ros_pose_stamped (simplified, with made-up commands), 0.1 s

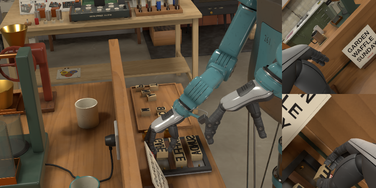R 477 -27 60, 7 -2 -100, 98 -18 7, 31, tips 16 24 124, 21 69 125, 4 70 126. L 416 340 312, 0 0 -100, -97 26 0, 96, tips 15 12 123, 21 -106 124, 4 -106 125. Base. Camera 834 1123 853, -23 -87 -44, -96 28 -5
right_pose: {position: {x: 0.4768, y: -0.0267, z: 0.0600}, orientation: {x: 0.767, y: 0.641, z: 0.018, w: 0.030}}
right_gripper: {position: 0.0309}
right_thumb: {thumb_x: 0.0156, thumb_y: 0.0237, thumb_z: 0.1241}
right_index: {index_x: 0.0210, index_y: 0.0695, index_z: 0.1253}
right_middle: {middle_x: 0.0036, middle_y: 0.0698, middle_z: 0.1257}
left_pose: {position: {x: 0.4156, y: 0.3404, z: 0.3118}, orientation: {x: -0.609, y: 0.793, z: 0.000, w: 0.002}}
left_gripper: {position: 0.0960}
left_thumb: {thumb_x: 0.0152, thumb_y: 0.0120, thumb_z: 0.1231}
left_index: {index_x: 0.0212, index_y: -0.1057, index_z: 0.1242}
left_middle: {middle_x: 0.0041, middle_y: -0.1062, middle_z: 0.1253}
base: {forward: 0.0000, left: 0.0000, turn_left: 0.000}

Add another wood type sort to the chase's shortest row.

right_pose: {position: {x: 0.4763, y: -0.0274, z: 0.0551}, orientation: {x: 0.769, y: 0.637, z: 0.025, w: 0.040}}
right_gripper: {position: 0.0165}
right_thumb: {thumb_x: 0.0165, thumb_y: 0.0388, thumb_z: 0.1202}
right_index: {index_x: 0.0207, index_y: 0.0596, index_z: 0.1231}
right_middle: {middle_x: 0.0038, middle_y: 0.0646, middle_z: 0.1239}
left_pose: {position: {x: 0.4156, y: 0.3407, z: 0.3119}, orientation: {x: -0.609, y: 0.793, z: -0.001, w: 0.001}}
base: {forward: -0.0001, left: -0.0001, turn_left: 0.000}
